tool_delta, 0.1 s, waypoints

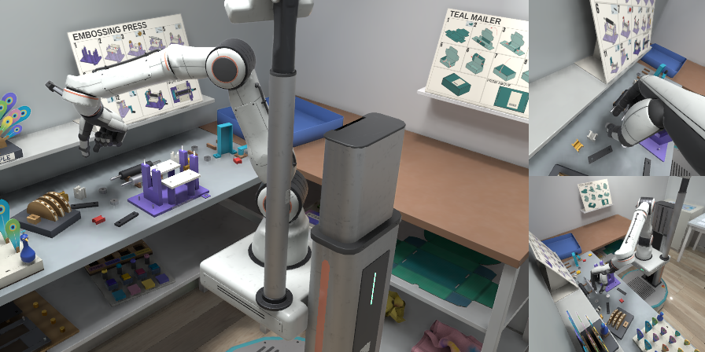R -500 719 1548, -34 93 12, 45 5 89, 10, tips 22 44 176, 23 87 177, 9 62 103, -14 57 92, -30 56 83. Base. Camera 889, 1 46 89, 100 -2 0

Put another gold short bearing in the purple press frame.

R514473555500501501505t499497501i499505501m500500503r500500502l500499501 B500499500
